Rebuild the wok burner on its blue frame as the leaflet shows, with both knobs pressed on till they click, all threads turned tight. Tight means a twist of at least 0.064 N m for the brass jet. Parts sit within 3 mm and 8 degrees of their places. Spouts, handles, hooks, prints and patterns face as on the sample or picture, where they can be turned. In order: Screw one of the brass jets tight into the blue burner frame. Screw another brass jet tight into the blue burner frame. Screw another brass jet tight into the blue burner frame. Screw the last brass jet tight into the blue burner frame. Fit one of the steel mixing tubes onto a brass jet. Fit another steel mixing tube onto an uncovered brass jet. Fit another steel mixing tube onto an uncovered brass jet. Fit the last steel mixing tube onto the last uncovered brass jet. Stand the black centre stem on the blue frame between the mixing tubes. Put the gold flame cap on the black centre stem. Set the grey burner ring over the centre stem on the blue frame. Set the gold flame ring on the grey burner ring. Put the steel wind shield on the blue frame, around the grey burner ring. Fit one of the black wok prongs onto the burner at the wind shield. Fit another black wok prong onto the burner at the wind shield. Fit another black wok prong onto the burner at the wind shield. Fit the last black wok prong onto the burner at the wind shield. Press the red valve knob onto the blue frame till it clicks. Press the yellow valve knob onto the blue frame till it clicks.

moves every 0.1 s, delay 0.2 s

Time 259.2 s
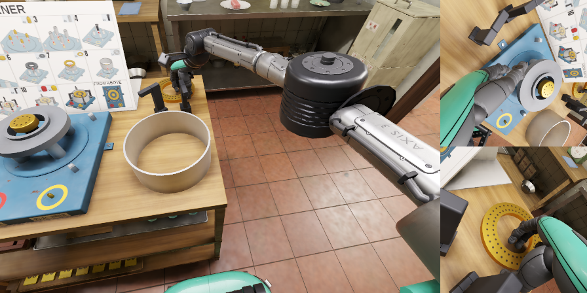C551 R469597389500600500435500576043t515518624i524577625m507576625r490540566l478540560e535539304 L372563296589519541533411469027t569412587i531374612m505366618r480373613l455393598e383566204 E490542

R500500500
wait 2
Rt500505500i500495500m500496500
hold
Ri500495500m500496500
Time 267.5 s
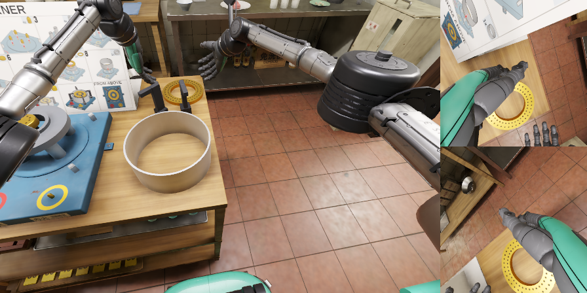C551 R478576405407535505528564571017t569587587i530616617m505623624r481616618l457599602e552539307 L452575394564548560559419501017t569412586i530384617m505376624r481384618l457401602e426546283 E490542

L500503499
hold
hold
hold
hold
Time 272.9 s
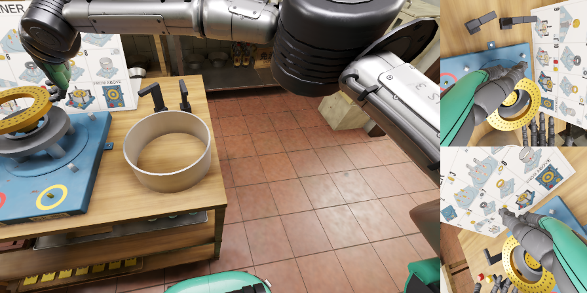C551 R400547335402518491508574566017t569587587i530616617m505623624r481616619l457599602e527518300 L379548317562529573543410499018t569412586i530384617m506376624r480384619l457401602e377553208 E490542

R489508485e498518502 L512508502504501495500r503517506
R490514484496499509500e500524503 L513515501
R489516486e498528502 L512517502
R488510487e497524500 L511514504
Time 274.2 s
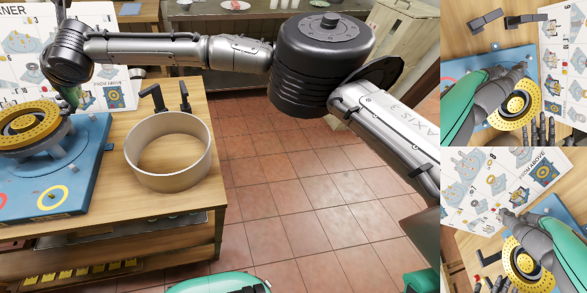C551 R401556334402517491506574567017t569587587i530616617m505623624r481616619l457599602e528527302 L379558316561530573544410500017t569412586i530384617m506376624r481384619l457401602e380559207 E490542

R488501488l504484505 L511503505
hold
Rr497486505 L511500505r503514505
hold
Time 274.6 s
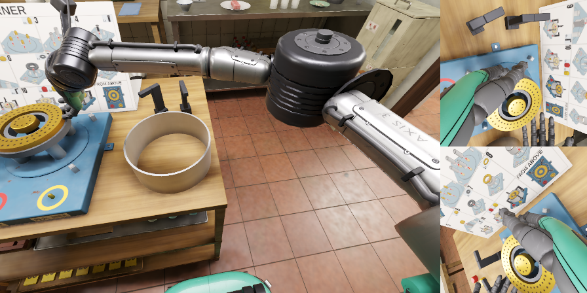C551 R401559334402517491506574567017t569587587i530616617m505623624r481615619l458598603e528531302 L379560316561530573545411499017t569412586i530384617m506377624r481385619l457401602e380561206 E490542

Lm494521507
R489498491i502509495m500511495r494499500l500495502 L508501504i501491495m494508504r502501501l498492496
R496500497r494502499l500497501e501518501 L502503501m493505503r502499500
R503503503i501507496r494503498l499499500e508522502 L495506498i501493496m493503502r502497499
R509506510r494504498l499499500 L489507495m493501501r501496498
R512502512r493508496l499502499 L488503493m494496498r499492496
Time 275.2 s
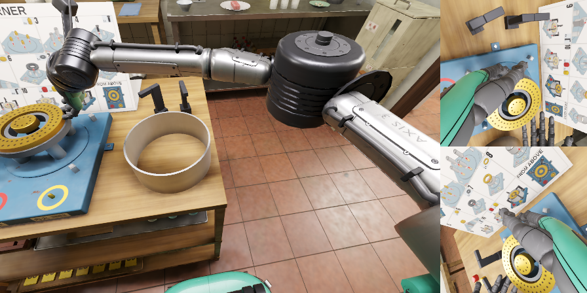C551 R401559334402516490505575566023t569587587i531621615m505630621r481617619l457599602e529533302 L379560316562529573544410499020t569412586i531378614m506376624r481383619l456397600e381561206 E490542

R512496510r494512494l499506497 L489497493m496490496r498490495
R512488506498501501500r500509495l499507496 L494484496501501499500m504489494r498494496
R516485500497502499500r505504498l499506497 L499474498500502500500m506491495
R527488496497503497500 L511471500500504501500m505494496r499498499
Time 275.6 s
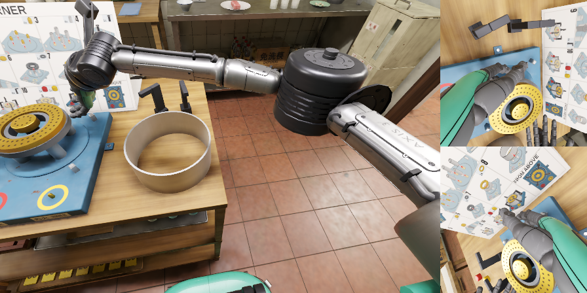C551 R405559338401511490502577564027t569587587i531625612m505634619r474623616l456601601e534537304 L374561313563524573540408496022t569412586i531374612m499375624r482377616l455393598e382564205 E490542

R541493493496504496500e539490508 L527472502500506502500
R552497493495504496500e548491507 L542481504499507503500m501499499
R557499492494504495500e551492504 L551491504499507503500
R557499491494504494500e550494500 L554498504499507503500
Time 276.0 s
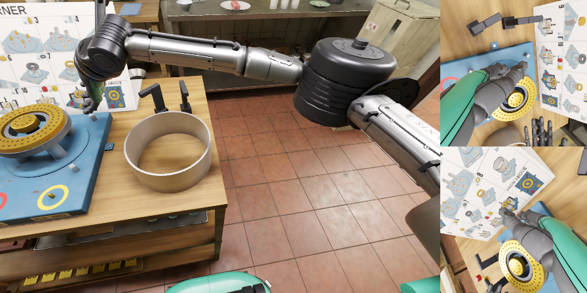C551 R416554337401514493507579561027t569587587i531625612m505634619r479627614l455607598e544534306 L379550313567525570541409494027t569412586i531374612m505366619r480373613l455393598e380558207 E490542

R556500491494504494500e548494497 L554502504499508502500
R556499491495504495500e548494493 L554502504499508502500
R556499491495504495500e548494490 L555502504499508503500
R555499491495504495500e545494487 L554501504499507503500
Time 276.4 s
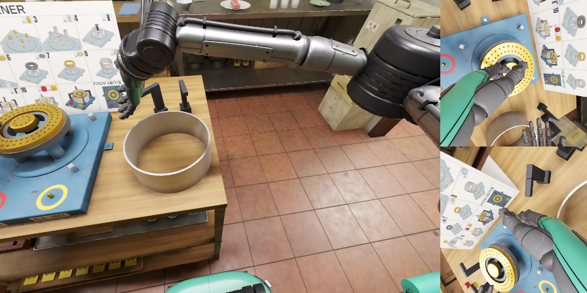C551 R438554334402520498516583553027t569587587i531625612m505634619r479627614l455607598e563531307 L400548315572529563544410492027t569412586i531374612m505366618r480373614l455393598e378554209 E490542

R552500492494504494500 L550502503499507502500e494475512
R551499492495504495500 L548502503499506502500e500498524
R552500492495504494500 L550503504499507502500e506519538
R554499492495504494500 L553503505499507503500
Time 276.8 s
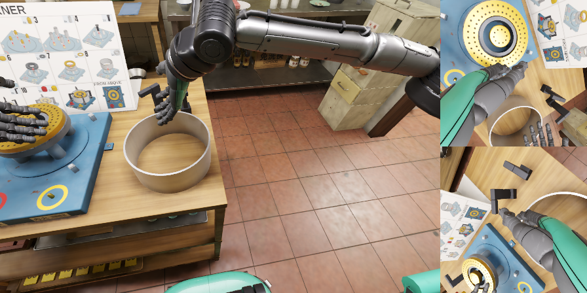C551 R458555331404526503524585547027t569587587i531625612m505634619r479627614l455607598e582529302 L419550316576533556546412489027t569412586i531374612m505365618r480374614l455393598e375544212 E490542

R554499492494504495500 L551507505499507503500
R550501493495504495500 L544512503499507503500
R536506494496503496500 L527518502499506502500
R520510496497502497500 L511519501
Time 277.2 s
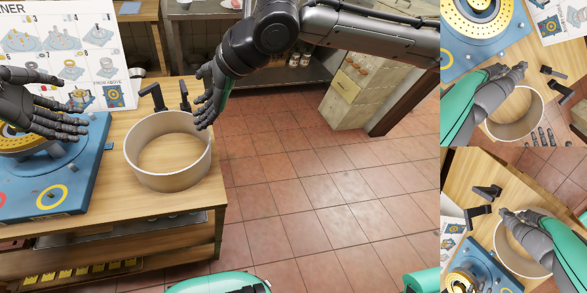C551 R482554328406534507534586538027t569587587i531625612m505634619r479627614l455607598e599527293 L442552318580537547548413486027t569412586i531374612m505365618r480374614l455393598e378552227 E490542

R507508499 L501513500
hold
hold
hold
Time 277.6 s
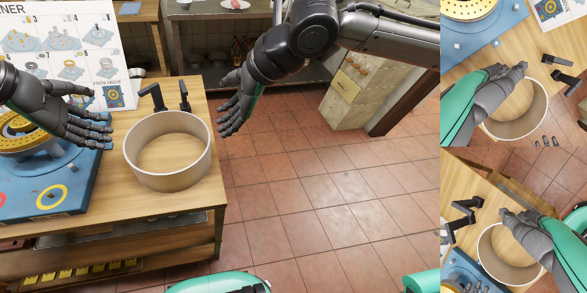C551 R492557327408539509539586533027t569587587i531625612m505634619r479627614l455607598e605529288 L449559319582539542549414484027t569412586i531374612m505365618r480374614l455393598e380556232 E490542

R500507499i500497502m500498501l501499500 L500508498i500503502m500503502r500501500l501502501
R498516498i499491505m500490505r501491504l502492504e500502500 L500516497i500501501m500501500r500500499l501500500
R498522498m500490505 L500522497500501500500t499499500i500504502m500503502r500502501l501502501
R498521499i500500499m501500500r500501499l500499501 L500521498t497498499i499507504m500508504r501508505l501505503
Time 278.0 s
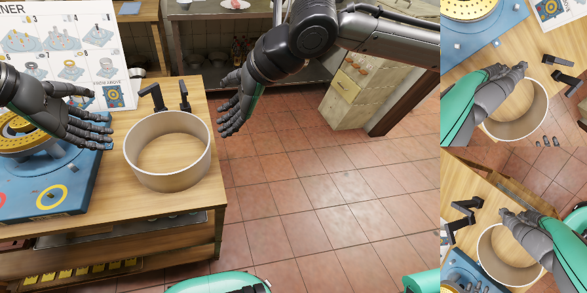C551 R492558327408539509539586533027t569587587i531625613m505634619r479627614l455606599e605529288 L449560318582539542549414484027t569412586i531375612m505366619r480374614l455394599e380556231 E490542

R499520499t499501500i500499500m500498501r501498501l501499501 L501520499i499510505m500513507r501512507l502508504
R499517499i500498501r501496502l501498501 L502517500t497498499i499510505m500512506r501511505l502507504
R496511499 L505511501t495497499i499508503m500510504r501508503l502506503
R492504498l500499500 L508504501t503502501i500498499m500497498r500498499l500499500
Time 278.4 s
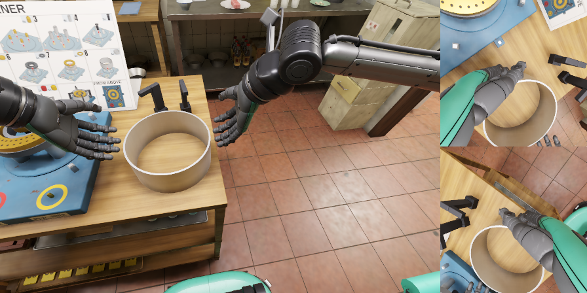C551 R492567326408539509539586533020t569587587i531619615m506628622r480622616l456601601e605531288 L449568318582539542549414484016t566410586i530383617m505375624r481382618l457399602e380557226 E490542

R490500498 L510500502l499498499
R490499498 L511500502m500494497r499496498
R488499498 L512500502m500497499r499499499
R487499498m500497501 L513499502
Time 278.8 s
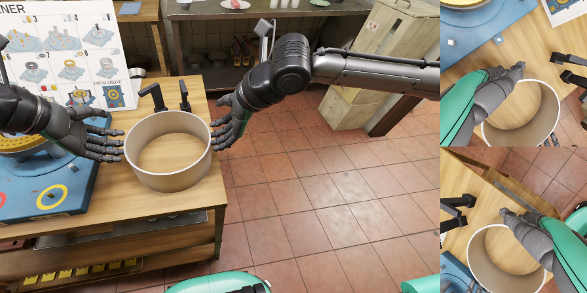C551 R489570326408539509540586533017t568588587i530616617m506625623r481618618l457599602e604532290 L452571318582539542549414484015t567411586i530386618m506377624r481383619l458402603e381559228 E490542

R488497498m499495503r499494503 L511497502m499503502r499505502
R491492499m499492504r499491505 L509493501r499508504
R493482499m499490505r499488506 L507483501500500496500m498509505r499511506
R493471499499499504500m499487506r499486507e498489501 L506471500501499496500m499511506r499514507
